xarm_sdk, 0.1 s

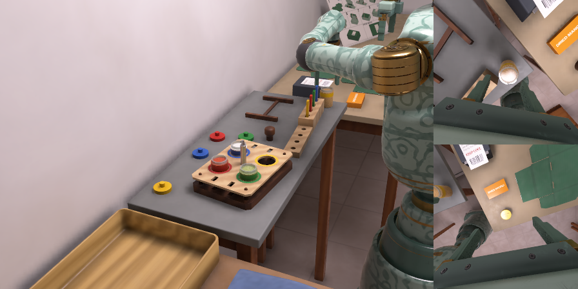R 383 -401 224, 0 -1 -100, 14 -99 1, 110. L 465 -137 96, 0 1 -100, -66 -75 -1, 63. Base. Camera -338 1256 705, 62 -63 -47, -73 -68 -5
right.set_servo_cartesian([382.6, -400.5, 223.9, 179.7, 0.0, 8.3])
right.set_gripper_position(850)
left.set_servo_cartesian([464.7, -137.1, 96.2, -179.7, 0.1, -41.5])
left.set_gripper_position(487)
base.move(0.0, 0.0, 0.0)

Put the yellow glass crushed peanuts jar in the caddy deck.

right.set_servo_cartesian([382.5, -400.6, 223.9, 179.7, 0.0, 8.3])
left.set_servo_cartesian([466.1, -136.1, 96.0, -179.7, -0.3, -41.4])
